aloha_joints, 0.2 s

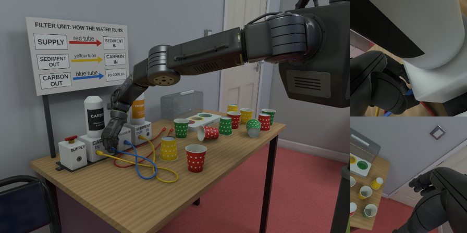R joints 24 135 2 103 132 -69 12, 379 -378 573, 0 0 -100, 100 0 0, 81, tips 13 -10 103, 18 89 104, 3 90 105, -11 90 102, -24 88 86. L joints 76 40 -112 42 82 -76 127, 557 474 44, 8 -16 -98, 46 -87 18, 7, tips 11 -28 104, 22 -48 106, 2 -48 105, -9 -36 47, -18 -35 43. Torso joints 728. Base. Camera -306 743 418, 81 -52 -27, -54 -84 1
[1.330, 0.691, -1.951, 0.733, 1.436, -1.332, 2.214, 0.09, 0.011, -0.028, 0.104, 0.022, -0.048, 0.106, 0.002, -0.048, 0.105, -0.009, -0.036, 0.047, -0.018, -0.035, 0.043, 0.417, 2.361, 0.041, 1.799, 2.308, -1.213, 0.202, 1.00, 0.013, -0.010, 0.103, 0.018, 0.089, 0.104, 0.003, 0.090, 0.105, -0.011, 0.090, 0.102, -0.024, 0.088, 0.086, 0.728, 0.000, 0.000, 0.000]

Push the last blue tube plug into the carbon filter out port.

[1.312, 0.636, -1.937, 0.621, 1.450, -1.330, 2.157, 0.00, 0.018, -0.066, 0.083, 0.015, -0.026, 0.095, 0.004, -0.029, 0.094, -0.009, -0.036, 0.047, -0.018, -0.035, 0.043, 0.406, 2.362, 0.045, 1.795, 2.308, -1.210, 0.202, 1.00, 0.013, -0.010, 0.103, 0.018, 0.089, 0.104, 0.003, 0.090, 0.105, -0.011, 0.090, 0.102, -0.024, 0.088, 0.086, 0.728, 0.000, 0.000, 0.000]
